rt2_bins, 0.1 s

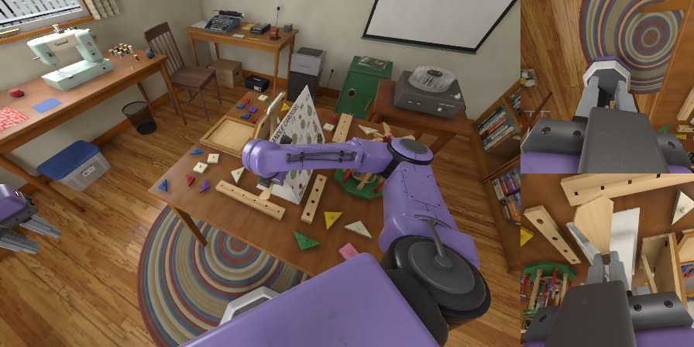R 433 -212 930, 29 -32 -90, 76 65 1, 11. L 400 330 1051, 0 0 -100, 50 -87 0, 27. Base. Camera 107 -29 1428, 57 -24 -79, -39 -92 0

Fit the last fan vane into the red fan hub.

0 121 112 133 128 128 128 236 128 128 128 128 128 128 182 128 128 128
